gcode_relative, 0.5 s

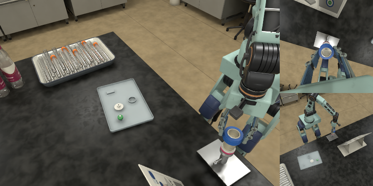R 372 198 187, 0 0 -100, 51 -86 0, 57. Base. Camera 812 403 763, -35 -63 -69, -85 53 -5

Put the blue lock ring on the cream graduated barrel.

G91 G1 X-0.1 Y0.8 Z-24.0 A0.0 B0.0 C0.0 S46.8
